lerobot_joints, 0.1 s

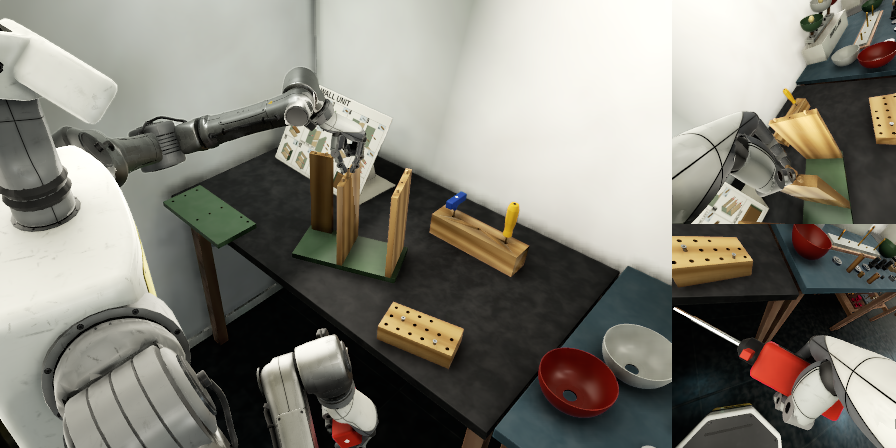R joints 15 27 -63 127 11 -110 107, 372 -85 827, -30 25 -92, 76 -52 -39, 0, tips 17 40 129, 24 56 131, 6 49 130, -11 56 129. L joints 32 58 -20 105 58 -73 16, 676 386 1059, 0 0 -100, -95 32 0, 0, tips 17 -40 134, 17 -60 136, 7 -47 74, -11 -45 65. Torso joints 821. Base. Camera 96 -550 1736, 40 68 -61, 87 -50 0
{"right_j1.pos": 14.7, "right_j2.pos": 27.2, "right_j3.pos": -62.5, "right_j4.pos": 127.5, "right_j5.pos": 11.5, "right_j6.pos": -109.8, "right_j7.pos": 106.9, "right_grip.pos": 0, "right_thumb_x.pos": 17.3, "right_thumb_y.pos": 40.0, "right_thumb_z.pos": 129.0, "right_index_x.pos": 24.0, "right_index_y.pos": 56.4, "right_index_z.pos": 131.3, "right_middle_x.pos": 6.2, "right_middle_y.pos": 49.1, "right_middle_z.pos": 130.2, "right_ring_x.pos": -11.2, "right_ring_y.pos": 56.0, "right_ring_z.pos": 129.4, "left_j1.pos": 32.2, "left_j2.pos": 57.7, "left_j3.pos": -19.8, "left_j4.pos": 105.2, "left_j5.pos": 58.5, "left_j6.pos": -73.4, "left_j7.pos": 15.8, "left_grip.pos": 0, "left_thumb_x.pos": 16.8, "left_thumb_y.pos": -39.9, "left_thumb_z.pos": 133.6, "left_index_x.pos": 17.3, "left_index_y.pos": -60.2, "left_index_z.pos": 135.5, "left_middle_x.pos": 6.9, "left_middle_y.pos": -47.4, "left_middle_z.pos": 73.9, "left_ring_x.pos": -10.6, "left_ring_y.pos": -44.9, "left_ring_z.pos": 65.1, "t1.pos": 821.3, "forward.pos": 0.0, "left.pos": 0.0, "turn_left.pos": 0.0}

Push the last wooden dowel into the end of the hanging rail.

{"right_j1.pos": 14.7, "right_j2.pos": 27.2, "right_j3.pos": -62.6, "right_j4.pos": 127.6, "right_j5.pos": 11.3, "right_j6.pos": -109.9, "right_j7.pos": 106.9, "right_grip.pos": 0, "right_thumb_x.pos": 8.3, "right_thumb_y.pos": 61.3, "right_thumb_z.pos": 121.8, "right_index_x.pos": 21.8, "right_index_y.pos": 45.1, "right_index_z.pos": 126.7, "right_middle_x.pos": 6.0, "right_middle_y.pos": 49.3, "right_middle_z.pos": 129.9, "right_ring_x.pos": -11.2, "right_ring_y.pos": 54.5, "right_ring_z.pos": 129.1, "left_j1.pos": 30.8, "left_j2.pos": 61.2, "left_j3.pos": -16.8, "left_j4.pos": 101.2, "left_j5.pos": 63.8, "left_j6.pos": -71.4, "left_j7.pos": 8.9, "left_grip.pos": 0, "left_thumb_x.pos": 16.7, "left_thumb_y.pos": -44.2, "left_thumb_z.pos": 132.3, "left_index_x.pos": 17.5, "left_index_y.pos": -56.6, "left_index_z.pos": 134.4, "left_middle_x.pos": 6.9, "left_middle_y.pos": -47.3, "left_middle_z.pos": 73.6, "left_ring_x.pos": -10.6, "left_ring_y.pos": -44.9, "left_ring_z.pos": 65.0, "t1.pos": 821.4, "forward.pos": 0.0, "left.pos": 0.1, "turn_left.pos": 0.0}
